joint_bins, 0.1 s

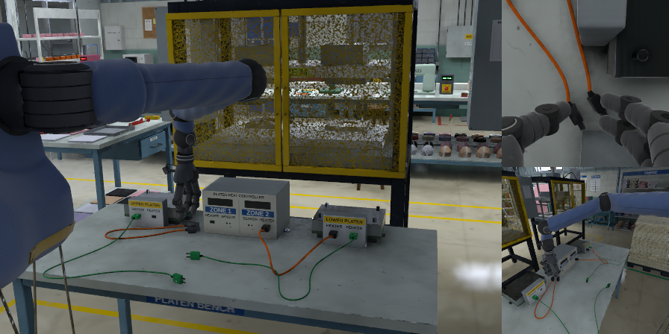R joints 90 25 -108 81 -71 4 150, 861 -123 78, -1 4 -100, 100 -6 -1, 36, tips 0 -30 177, 15 28 178, -15 28 178. Torso joints 826. Base. Camera -834 -929 700, 92 30 -24, 31 -95 -3

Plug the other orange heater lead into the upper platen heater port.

128 128 128 128 128 128 128 59 128 128 128 128 128 128 128 128 128 128 128 128 128
